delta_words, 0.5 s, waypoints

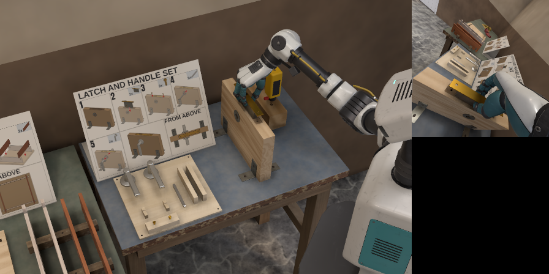R 133 1275 1433, -9 100 0, -93 -9 -36, 12, tips 14 30 124, 23 57 126, 7 57 125, -10 43 57, -22 42 52. Base. Camera 1498, 0 71 71, 100 0 0

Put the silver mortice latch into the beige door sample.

R down 12 close 12t501506498i500497498m500497499r500500500l500499500 B500500500
